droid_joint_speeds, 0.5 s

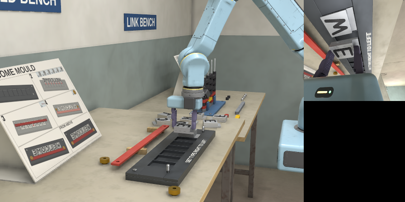R joints -16 33 12 122 -22 30 -58, 444 181 69, 0 0 -100, -100 0 0, 51. Torso joints 524. Camera 148 1358 383, 34 -92 -19, -94 -34 0

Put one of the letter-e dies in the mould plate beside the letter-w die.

[-0.03, 0.11, -0.05, 0.02, -0.01, -0.15, 0.06, 0.42, 0.000]
